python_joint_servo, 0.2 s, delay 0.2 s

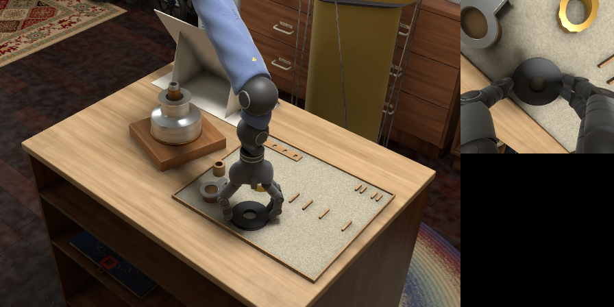R joints 87 23 -117 68 -63 8 27, 915 -208 28, 0 0 -100, -33 94 0, 92, tips 0 -58 177, 15 56 178, -15 57 178. Torso joints 831. Base. Camera 2101 -10 1175, -77 -16 -62, -21 98 0
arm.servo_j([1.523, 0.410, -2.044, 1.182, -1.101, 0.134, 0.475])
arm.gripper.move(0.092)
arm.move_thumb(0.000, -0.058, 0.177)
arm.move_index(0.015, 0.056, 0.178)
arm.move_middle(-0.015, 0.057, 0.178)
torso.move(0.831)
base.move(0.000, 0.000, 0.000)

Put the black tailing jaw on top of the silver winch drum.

arm.servo_j([1.535, 0.426, -2.040, 1.212, -1.111, 0.125, 0.483])
arm.gripper.move(0.076)
arm.move_thumb(0.000, -0.038, 0.175)
arm.move_index(0.015, 0.037, 0.177)
arm.move_middle(-0.015, 0.037, 0.177)
